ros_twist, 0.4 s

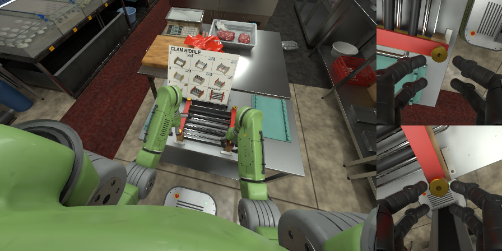R 408 -138 123, 0 -1 -100, -37 -93 1, 30, tips 19 -23 147, 18 23 146, -18 22 146, -18 -23 147. L 423 162 150, 1 0 -100, -98 -21 -1, 34, tips 18 25 147, 18 -25 146, -18 -25 147, -18 25 147. Base. Head 13 60. Camera 97 15 791, 49 11 -87, 23 -97 0

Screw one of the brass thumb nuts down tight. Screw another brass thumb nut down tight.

right_twist: {linear: {x: -0.004, y: -0.008, z: -0.001}, angular: {x: 0.00, y: 0.01, z: 0.49}}
right_gripper: {position: 0.029}
right_thumb: {thumb_x: 0.000, thumb_y: 0.000, thumb_z: 0.000}
right_index: {index_x: 0.000, index_y: 0.000, index_z: 0.000}
right_middle: {middle_x: 0.000, middle_y: 0.000, middle_z: 0.000}
right_ring: {ring_x: 0.000, ring_y: 0.000, ring_z: 0.000}
left_twist: {linear: {x: 0.000, y: 0.000, z: 0.000}, angular: {x: 0.00, y: 0.00, z: 0.00}}
left_gripper: {position: 0.035}
left_thumb: {thumb_x: 0.000, thumb_y: 0.000, thumb_z: 0.000}
left_index: {index_x: 0.000, index_y: 0.000, index_z: 0.000}
left_middle: {middle_x: 0.000, middle_y: 0.000, middle_z: 0.000}
left_ring: {ring_x: 0.000, ring_y: 0.000, ring_z: 0.000}
cmd_vel: {linear: {x: 0.000, y: 0.000}, angular: {z: 0.000}}
head: {pan: 0.00, tilt: 0.00}
